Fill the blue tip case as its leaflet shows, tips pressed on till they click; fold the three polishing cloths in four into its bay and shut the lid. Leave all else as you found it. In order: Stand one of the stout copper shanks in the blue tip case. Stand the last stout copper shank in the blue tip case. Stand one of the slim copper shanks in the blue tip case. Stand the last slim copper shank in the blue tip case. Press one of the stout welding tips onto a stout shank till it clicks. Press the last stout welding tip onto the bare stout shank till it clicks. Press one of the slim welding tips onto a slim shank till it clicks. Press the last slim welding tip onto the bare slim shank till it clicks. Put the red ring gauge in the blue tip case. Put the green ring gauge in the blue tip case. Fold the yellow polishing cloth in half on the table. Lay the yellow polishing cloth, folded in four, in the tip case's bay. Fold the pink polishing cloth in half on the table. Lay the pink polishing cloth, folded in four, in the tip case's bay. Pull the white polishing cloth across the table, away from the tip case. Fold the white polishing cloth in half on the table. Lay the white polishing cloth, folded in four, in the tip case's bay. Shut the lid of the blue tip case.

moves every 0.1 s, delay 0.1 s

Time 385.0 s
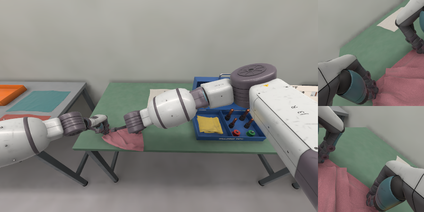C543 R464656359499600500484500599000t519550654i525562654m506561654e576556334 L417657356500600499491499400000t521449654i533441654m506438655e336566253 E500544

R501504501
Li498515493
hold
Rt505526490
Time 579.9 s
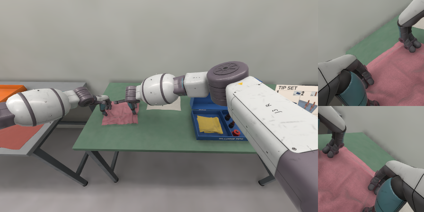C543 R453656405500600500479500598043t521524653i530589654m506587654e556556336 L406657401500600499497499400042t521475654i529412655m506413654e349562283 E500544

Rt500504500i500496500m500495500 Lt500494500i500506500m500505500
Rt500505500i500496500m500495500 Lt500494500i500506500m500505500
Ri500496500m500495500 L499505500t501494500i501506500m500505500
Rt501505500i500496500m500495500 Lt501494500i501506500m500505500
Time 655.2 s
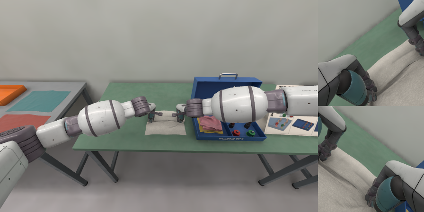C543 R534656381500600500489500599000t518550652i530556653m506559653e630550309 L486657382500600499486499401000t521453654i530437655m506441654e381595300 E500544

L499504501
Lm500507496
hold
hold
hold
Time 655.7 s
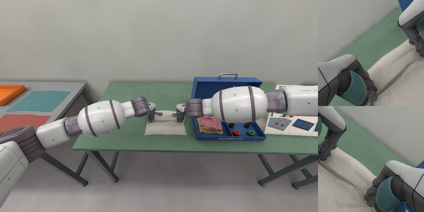C543 R534656381500600500489500599000t517550652i531556652m506560653e630550309 L486657382500600499486499401000t521453654i530437655m505441654e381595300 E500544

R500503500 L499503501
R500502500 L499502501
R500500500 L499500501
R500497500 L499497501
R501494501 L499494501
R501492500 L500492500
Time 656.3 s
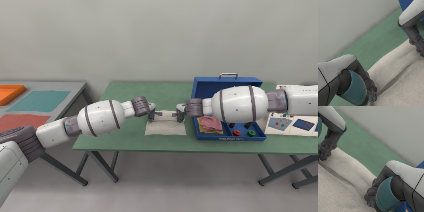C543 R534656380500600500489500599000t517550652i531556652m506560653e631549308 L486656381500600499486499401000t521453654i530437655m505441654e381595300 E500544

R500492500 L500492499
R499492500 L500492499
R500493500 L500493500
R500494500 L500495500
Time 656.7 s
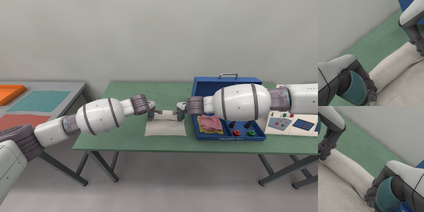C543 R534652381500600500489500599000t518550652i531556652m506560653e631547308 L486653382500600500486500401000t521453654i530437655m505441654e380593300 E500544

R500496500 L500497500
R500497500t505508498i499502500m500501500 L500498500
L500499500
Rm500500499
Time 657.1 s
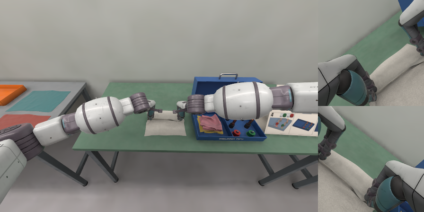C543 R534650381500600500489500599000t518550652i531557653m506561654e632546308 L486651382500600499486499401000t521453654i530437655m505441654e380593301 E500544

Rt505513496i499494497m501497498
Rt504509497i499495498m500498499
Rt503502499i500500499m500500499
Rt503498499i500502500m499501500
Rt503498500
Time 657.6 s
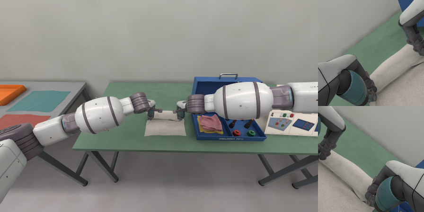C543 R534650381500600500489500599000t518552652i530562654m506563654e632546307 L486651382500600499486499401000t521453654i530437655m505441654e380593301 E500544

Rt502496500i501504501m500503501 Lt503476491i499515494m501503498
Rt501484502i501518503m499511501 Lt501497497i500492501m500486501
R499501500t501470502i502534503m500532502 L500501499501500499500t500524500i500469502m500462504
Rt501465501i500532501m500535501 Lt500534500i500462500m500459502
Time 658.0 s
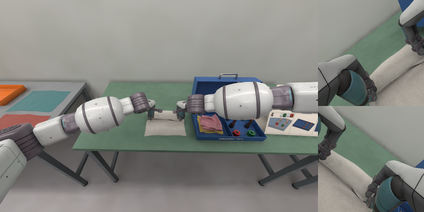C543 R534650381500600500489500599010t520541653i531574656m505571654e632546308 L486651382500600500486500401000t521452653i530433656m505434654e380593300 E500544

Rt501476499i499520498 L500500500500499500500t500534500i500466499m501472499
Ri498511498m501512499 Lt500517499i500485497m501488497
hold
Rt500499500 L500501500m500498500
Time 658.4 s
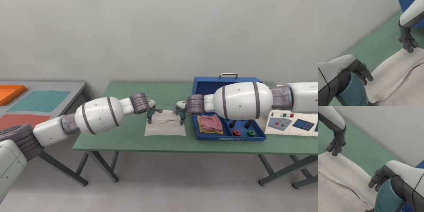C543 R534650381500600500489500599068t521513653i531601655m505602655e632546308 L486651382500600500487500401068t521486653i530396655m506399655e380593300 E500544

Rt501500501i500500499
hold
hold
R500501499 L500501499
R500502499 L501502498
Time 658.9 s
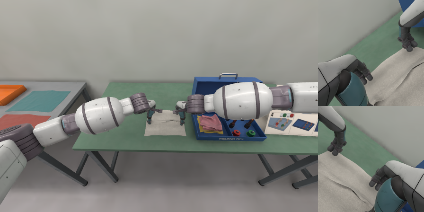C543 R534650381500600500489500599070t522512653i530603654m506603655e632546308 L486651381500600500487500401071t521488653i530396654m506397655e380593300 E500544

R500503499 L501503498
R500503499500501499500 L500503499
R500503499 L500503499
R500502499 L500502499
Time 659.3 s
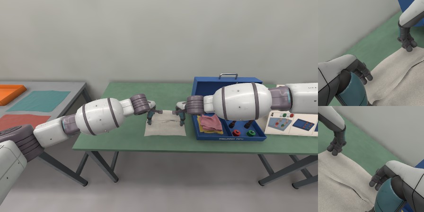C543 R534651380500600500490500600070t522512653i530603654m506603655e631547308 L486652381500600500487500401071t521488653i530396654m506397655e380594300 E500544

R500502499 L500502499
L500501499501500500500
R500501499 L500501499
hold
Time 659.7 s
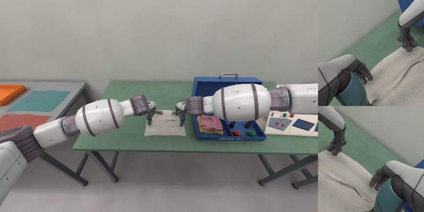C543 R534652380500600500490500600070t522512653i530603654m506603655e631548308 L486653380500600501487501401071t521488653i530396654m506397655e380594300 E500544

L500501500
hold
hold
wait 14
R500502500 L500501500
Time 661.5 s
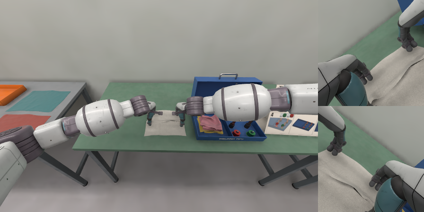C543 R534652379500600500490500600070t522512653i530603654m506603655e631548308 L486653380500600501487501401071t521488653i530396654m506397655e380594299 E500544

R500504500 L500504500499500500500
R500506500 L500506500
R500506500 L500507500
R500506500 L500506500
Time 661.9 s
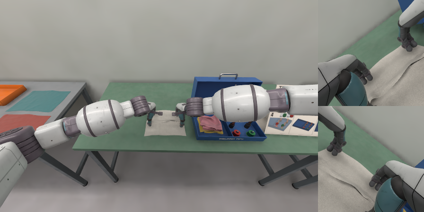C543 R534654380500600500490500600070t522512653i530603654m506603655e631548308 L486655380500600500487500401071t521488653i530396654m506397655e380595299 E500544

R500505500 L500504500
R500503500 L500503500
R500502500 L501503500
R500503500 L501504500
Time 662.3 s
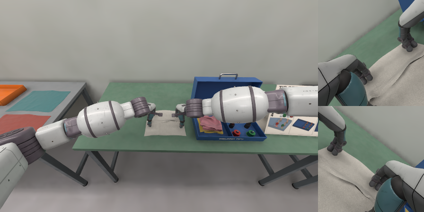C543 R534656379500600500490500600070t522512653i530603654m506603655e631550308 L486656380500600500487500401071t521488653i530396654m506397655e381596299 E500544

R500503500 L500503500
R501503500 L499503500
R501503500500500500500 L500504500
hold
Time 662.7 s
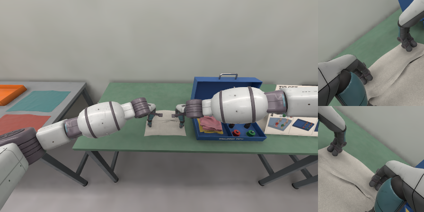C543 R534656380500600500490500600070t522512653i530603654m506603655e631550309 L486657381500600500487500401071t521488653i530396654m506397654e381596299 E500544

hold
Rt499500500 L499503500
hold
Lt501500500
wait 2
Rt499497500i500503501m500504500 Lt500503500i500498500m499496500
Rt499493499i500507500m500509499 Lt500507500i500494500m499492500
Rt499488499i500510500m500513499 Lt500512500i500491501m499487500
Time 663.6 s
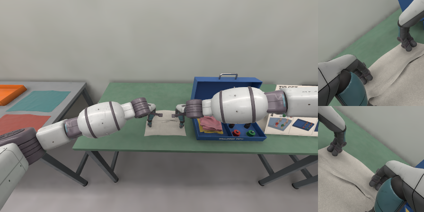C543 R534656380500600500490500600073t521512653i530605655m506605654e631550309 L487657381500600500487500401072t521488653i530395654m506395654e381596299 E500544

Rt499484499i500512500m500516500 Lt501516500i500489501m500484500
Rt500486499i500513500m500515500 L500503500t501516499i500491500m500484499
R500503500t501495500i500510499m501511500 Lm501488500
Rt501501501i500502500 L500503501t500502500
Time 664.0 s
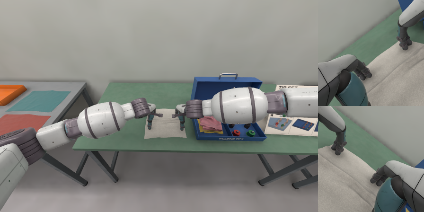C543 R534656380500600501490499600108t521494652i530621654m506624654e631551308 L486657380500600500487500401108t522507653i530382655m505375654e381597299 E500544

Ri500497500m500501500 L500503501t499495501i500501500m501502501
Rt500506501m500499501 Lt499487502i500506501m500507501
Rt501511501i500495501m500495501 Lt500481502i500510501m500510501
Rt501516501i500492501m500492501 Lt501478501i500512501m500511500
